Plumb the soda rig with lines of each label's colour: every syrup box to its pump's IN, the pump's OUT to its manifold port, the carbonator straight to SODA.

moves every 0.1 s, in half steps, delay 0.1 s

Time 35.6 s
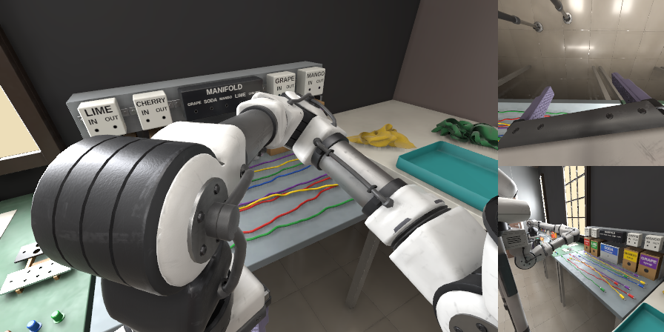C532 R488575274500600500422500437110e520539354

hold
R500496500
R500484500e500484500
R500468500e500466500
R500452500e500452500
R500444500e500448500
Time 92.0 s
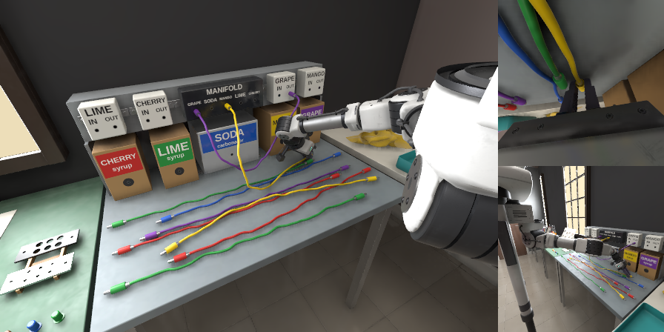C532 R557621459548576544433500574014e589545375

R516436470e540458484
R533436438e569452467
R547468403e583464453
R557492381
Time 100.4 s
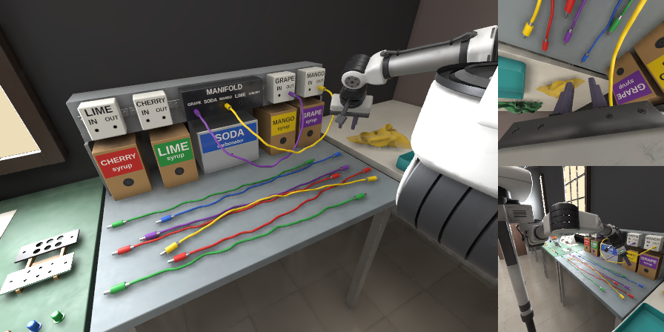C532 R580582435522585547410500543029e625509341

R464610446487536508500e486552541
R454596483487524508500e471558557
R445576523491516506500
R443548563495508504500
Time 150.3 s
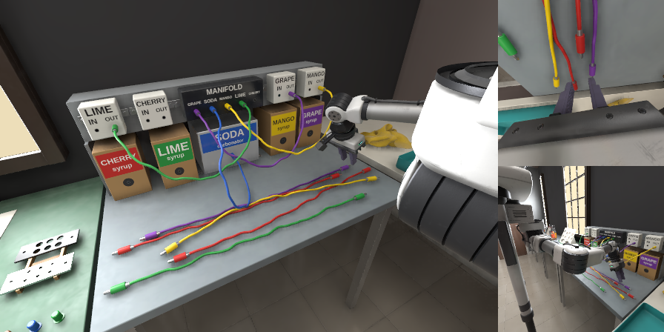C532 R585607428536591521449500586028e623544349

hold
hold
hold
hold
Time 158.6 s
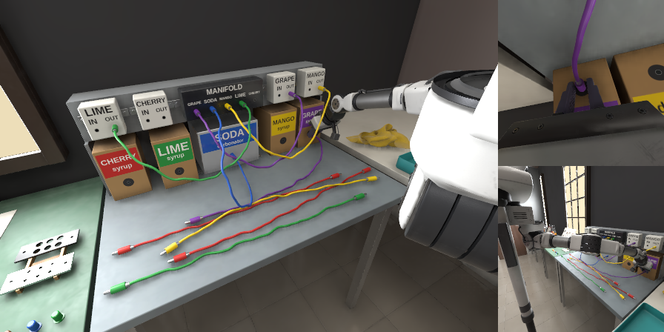C532 R565608484473577558409500458029e604536367

hold
hold
hold
R511476476
R525456449
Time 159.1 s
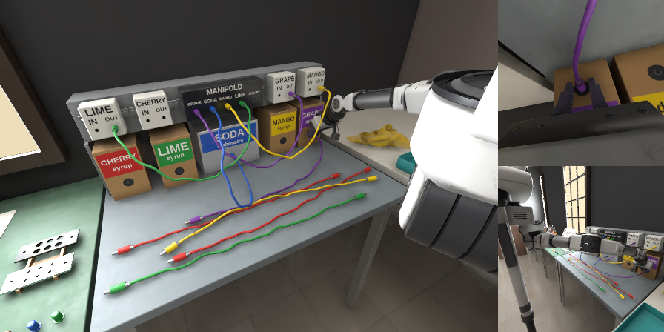C532 R565608484473577558409500458029e604536367

R541454419e570434436
R547474399e570430426
R555490387498506499500e565422416
R556498386497516498500e547416421
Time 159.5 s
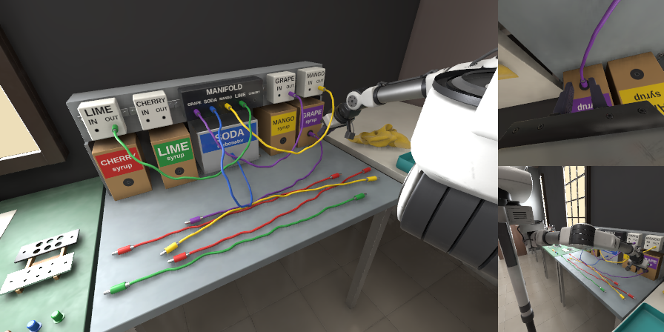C532 R573600467474577559409500459029e616525356

R553504401496532499500e530432438
R545508420493544500500e525462449
R541510436491554499500e525498464
R541510448489564498500e516506480
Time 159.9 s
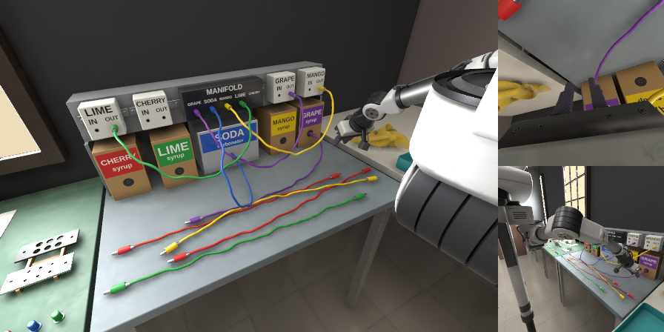C532 R583601448488579560402500481029e624512343

R539508454490572500500e506506495
R534510453490574500500e495500507
R534512450489574502500e492500512
R534510450489572505500e490500515
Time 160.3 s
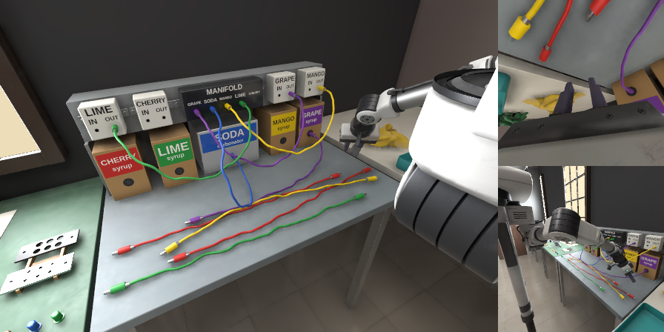C532 R591603438516583553404500529029e626513341

R535510449491574506500e491500513
R533512448491574506500e493506514
R529512447491572506500e494506513
R529510447492572509500e497508508
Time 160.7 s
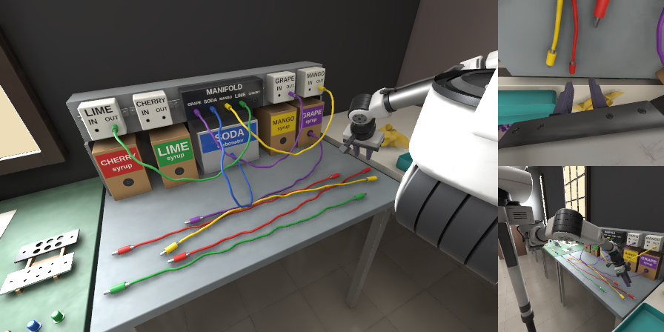C532 R598605428535587534431500572029e624513343

R529510447493572510500e501510503
R529510447496572509500e507516497
R522510457497558508500e504510498
R511506476498530503500e504508498
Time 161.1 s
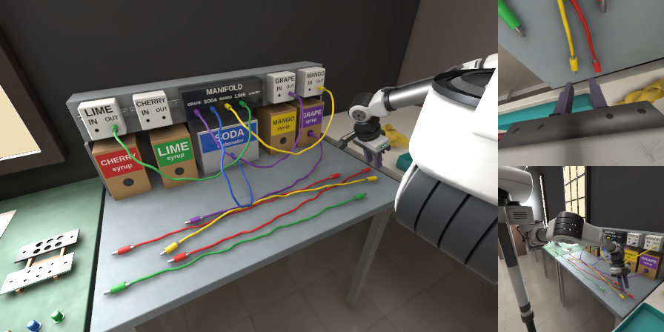C532 R604607417540591511474500597029e624515344

Re499500502
R499500502500500500500
R499500502
hold
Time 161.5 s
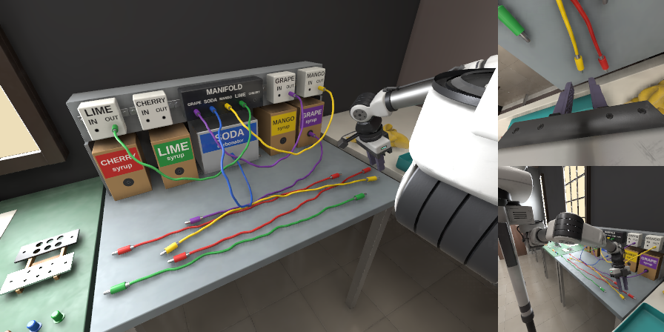C532 R604608416540591507482500598029e625516343

hold
hold
hold
R496522502503502478500
R493542503507504458500
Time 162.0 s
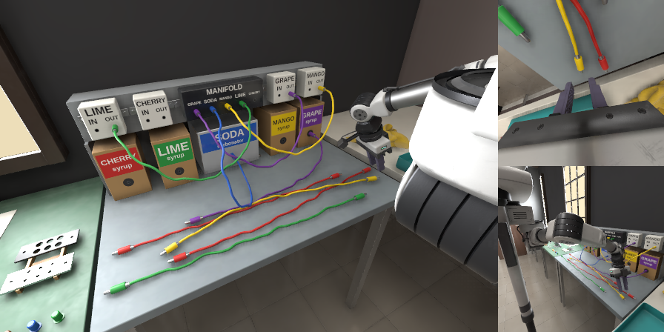C532 R604608416541591508482500598029e625516343

R488554504508504457500
R493548503506502470500
R497542501504502483500e475528534
R498534499502500494471
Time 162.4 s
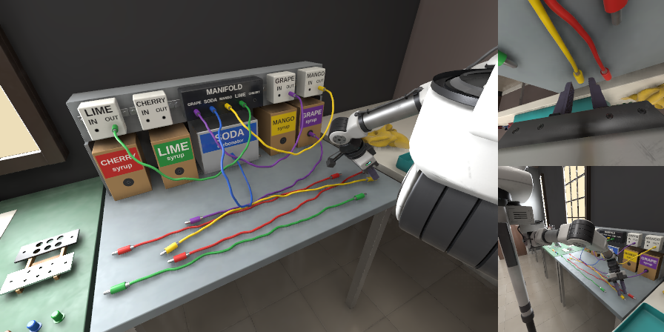C532 R603617416562578510484500599029e617521355

R497522501
hold
hold
hold
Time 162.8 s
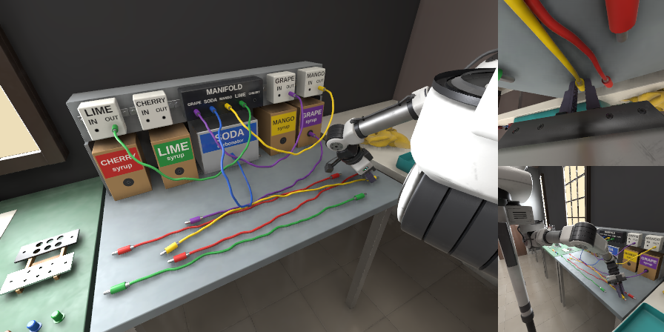C532 R602621417564576511484500599015e615524357

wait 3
R504468491
R507434483e514448473
R504426473500488500500e524442458
R491446470500470500500e534468450
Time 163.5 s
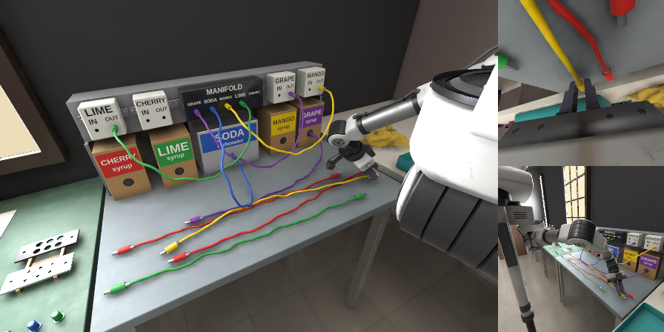C532 R603615415564576510484500599014e616520355

R466474486500450500500e531484458
R443490509499436502500e513486477
R429500522497428501500e505488489
R425502524500424500500e519510479
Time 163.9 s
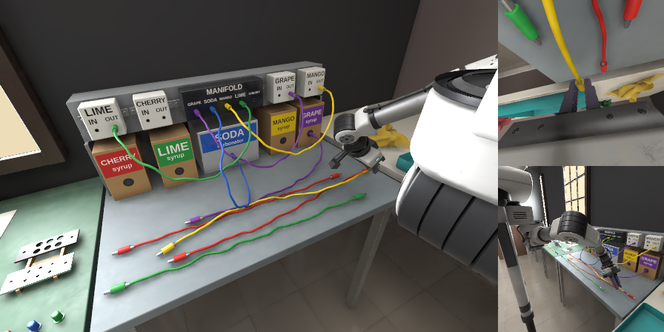C532 R597608412557577529455500589014e621514347

R424502523500424500500e519512479
R422502522500426500500e515502481
R422500522499426502500e506486485
R422502519499426502500
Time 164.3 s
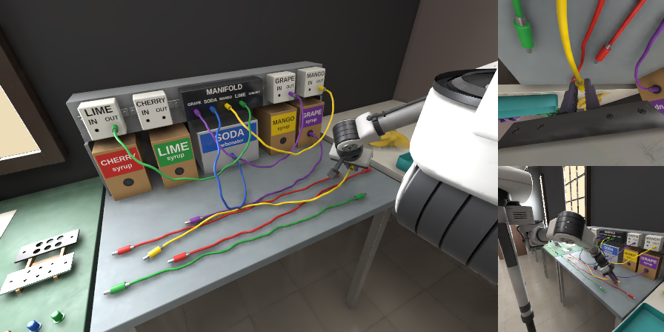C532 R582608417536576554416501554014e624515344

R423500517499426502500e517508478
R421500516499424502500
R419502520501426503500
R418502528502428501500e483488518
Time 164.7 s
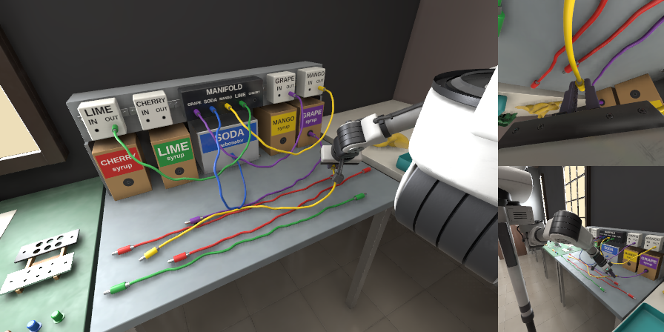C532 R566608421504577564400500505014e626515341

R417502555500440500500e468492543
R420500581498456499500e450500565
R426500602499474502500e441512576
R437502607500486500500
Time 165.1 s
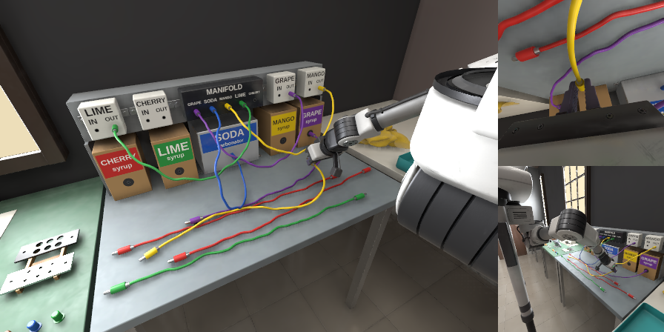C532 R550608431477577560407500464014e620513348

R450504602
R461504592e439518558
R473510576e460534541
R481510560e470532530
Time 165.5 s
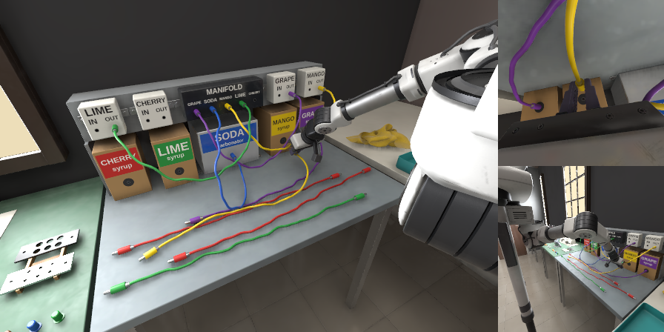C532 R539609449473577558409500458014e606516362

R491506535e480516518
R495502514500500500500e490502508
hold
R501500498
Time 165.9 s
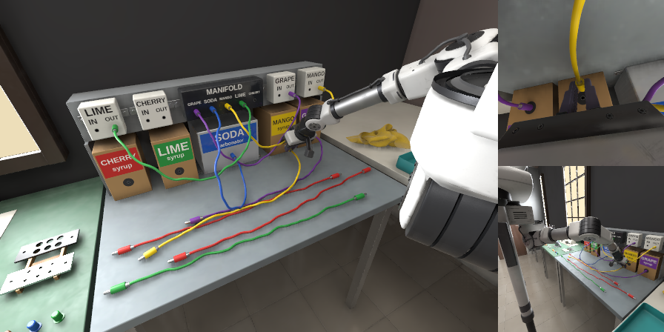C532 R536611460474577558409500458014e602520367

hold
hold
hold
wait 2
R500490514
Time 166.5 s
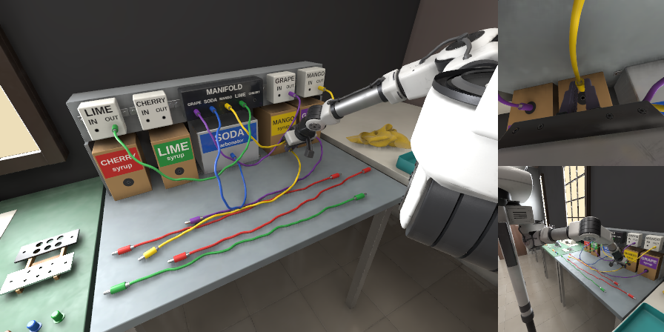C532 R536611460473577558409500458014e602520367

R500480529
R496482534
R494494527
R489500524e479504513
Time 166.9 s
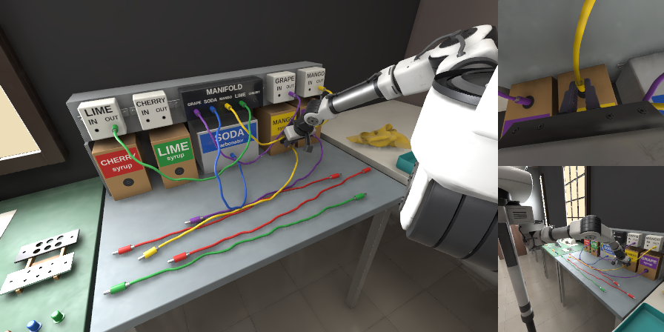C532 R535608465473577558409500458014e599519368

R490500522e479502513
R493498514
hold
hold
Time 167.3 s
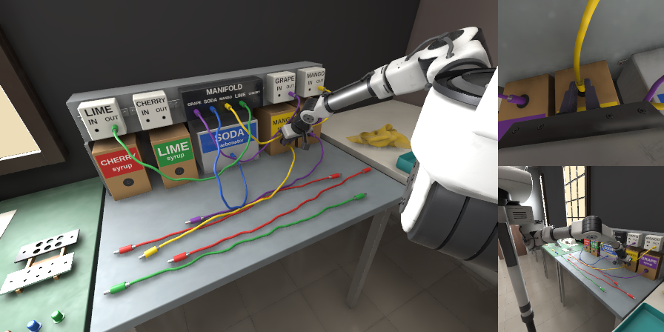C532 R534608468474577558409500458014e596519370

hold
hold
R495502511
R491502520
R488504525
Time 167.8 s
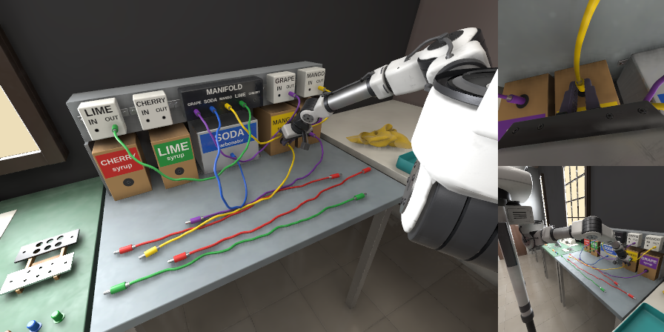C532 R534608468474577558409500458014e596520370

R486504531502500501500
R487502530498500499500
R489500524496500499500
R490500522497500501500
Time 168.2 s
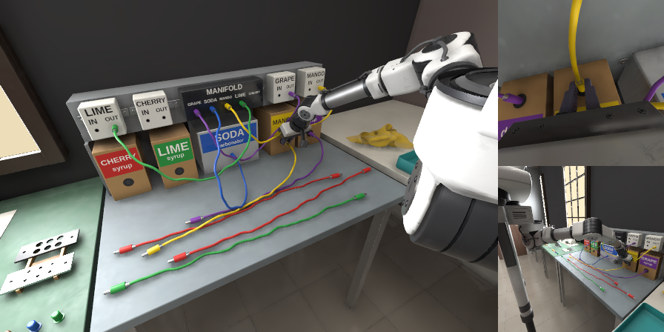C532 R533608470475580555409500458014e594521372

hold
hold
hold
hold
R496500509509502504500
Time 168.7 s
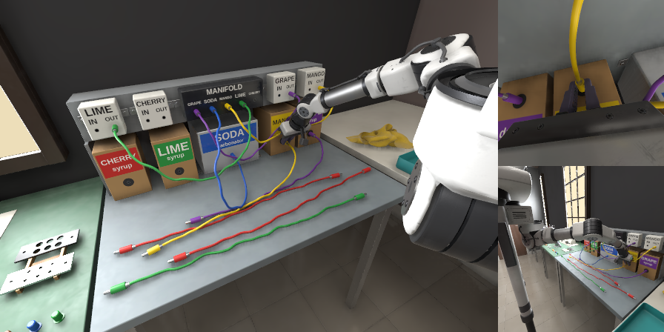C532 R533608470475581553409500458014e593522372

R500500500513502506500
R501500496511500505500
hold
R499498497503500502500
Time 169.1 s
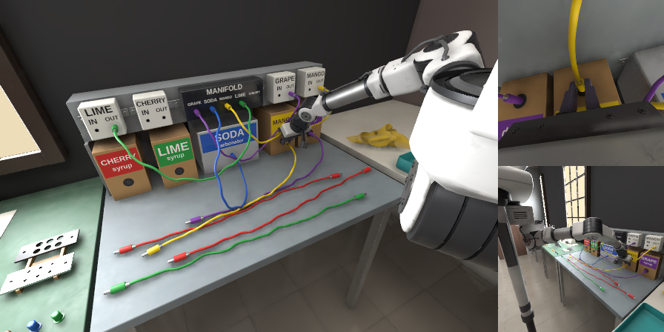C532 R533608470474578557409500458015e595520371

hold
hold
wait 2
R499500497502500501514
hold
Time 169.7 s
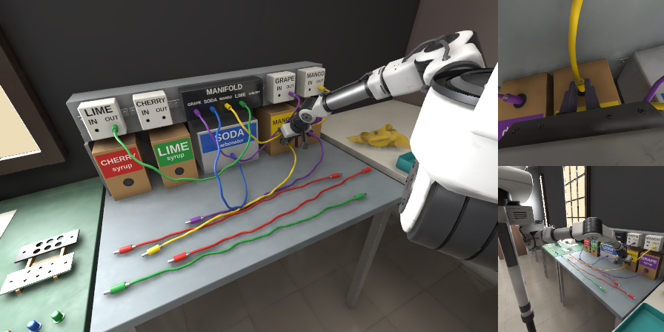C532 R533608470474577558409500458014e595520371

hold
hold
hold
hold
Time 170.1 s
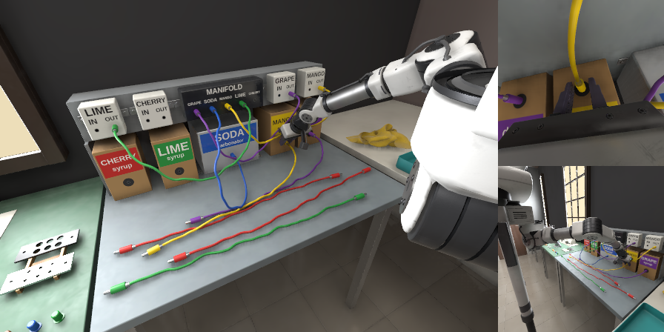C532 R533608469473577558409500458028e595520371

hold
hold
R512476475
R526454445e553464458
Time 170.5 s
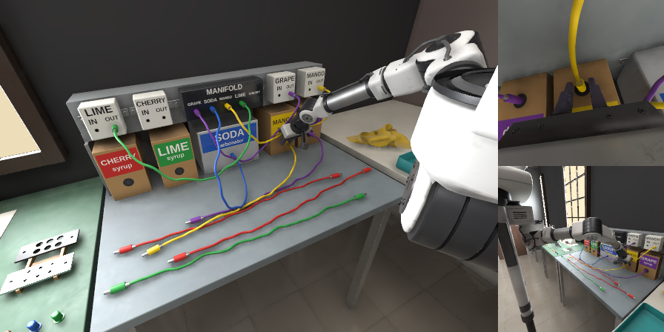C532 R533608469473577559409500458028e595521371

R542452417e578468439
R547472399e582474430
R555490387e580474422
R560498381497504501500e581480413
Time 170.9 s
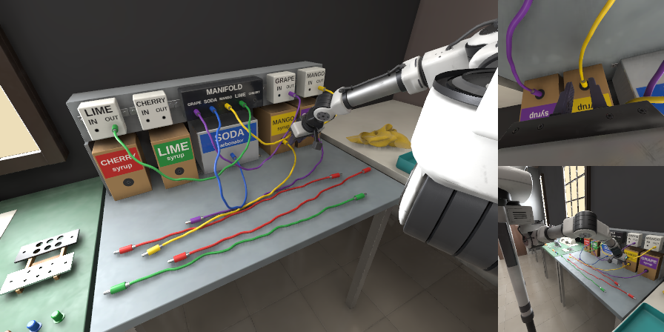C532 R541600452473576559409500458028e608514360

R566500378497508501500e579488406
R568500382497512501500e571492403
R580504404494528498500e559500414
R588508434492546497500e540506438
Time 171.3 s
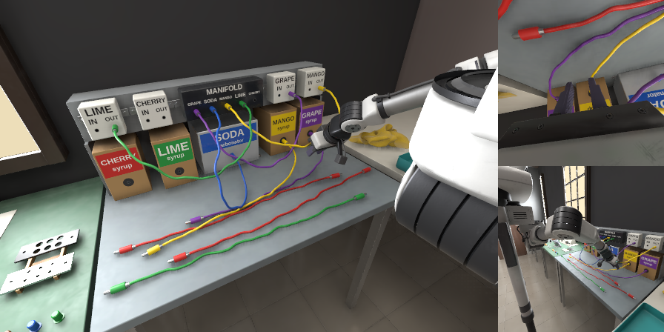C532 R555600428477577559407500464028e624511342

R591512473489562498500
R588514499487570498500
R585514514486574500500e493514522
R584514516487574501500e489512527
